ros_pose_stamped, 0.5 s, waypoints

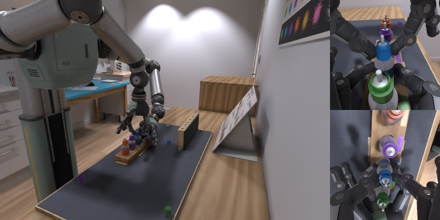R 420 27 103, -5 0 -100, -99 -16 5, 14, tips 0 -16 144, 23 82 143, 0 16 146, -23 78 145. L 419 34 63, 3 -96 -27, -99 1 -12, 23, tips 0 21 144, 23 -79 145, 0 -19 146, -23 -78 145. Base. Camera 815 -634 440, -36 89 -29, 92 38 2
right_pose: {position: {x: 0.4203, y: 0.0272, z: 0.1032}, orientation: {x: 0.762, y: -0.647, z: -0.018, w: 0.018}}
right_gripper: {position: 0.0141}
right_thumb: {thumb_x: 0.0000, thumb_y: -0.0162, thumb_z: 0.1438}
right_index: {index_x: 0.0230, index_y: 0.0825, index_z: 0.1434}
right_middle: {middle_x: 0.0000, middle_y: 0.0156, middle_z: 0.1457}
right_ring: {ring_x: -0.0230, ring_y: 0.0776, ring_z: 0.1454}
left_pose: {position: {x: 0.4189, y: 0.0336, z: 0.0631}, orientation: {x: 0.535, y: -0.592, z: 0.459, w: 0.391}}
left_gripper: {position: 0.0226}
left_thumb: {thumb_x: 0.0000, thumb_y: 0.0209, thumb_z: 0.1438}
left_index: {index_x: 0.0230, index_y: -0.0795, index_z: 0.1445}
left_middle: {middle_x: 0.0000, middle_y: -0.0194, middle_z: 0.1459}
left_ring: {ring_x: -0.0230, ring_y: -0.0785, ring_z: 0.1448}
base: {forward: 0.0000, left: 0.0000, turn_left: 0.000}

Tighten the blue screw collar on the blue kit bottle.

right_pose: {position: {x: 0.4200, y: 0.0271, z: 0.1063}, orientation: {x: 0.761, y: -0.648, z: -0.018, w: 0.018}}
right_gripper: {position: 0.0197}
right_thumb: {thumb_x: 0.0000, thumb_y: -0.0204, thumb_z: 0.1438}
right_index: {index_x: 0.0230, index_y: 0.0833, index_z: 0.1431}
right_middle: {middle_x: 0.0000, middle_y: 0.0197, middle_z: 0.1459}
right_ring: {ring_x: -0.0230, ring_y: 0.0785, ring_z: 0.1450}
left_pose: {position: {x: 0.4187, y: 0.0419, z: 0.0648}, orientation: {x: 0.536, y: -0.591, z: 0.460, w: 0.390}}
left_gripper: {position: 0.0279}
left_thumb: {thumb_x: 0.0000, thumb_y: 0.0251, thumb_z: 0.1437}
left_index: {index_x: 0.0230, index_y: -0.0806, index_z: 0.1445}
left_middle: {middle_x: 0.0000, middle_y: -0.0235, middle_z: 0.1458}
left_ring: {ring_x: -0.0230, ring_y: -0.0793, ring_z: 0.1444}
base: {forward: 0.0000, left: -0.0001, turn_left: 0.000}
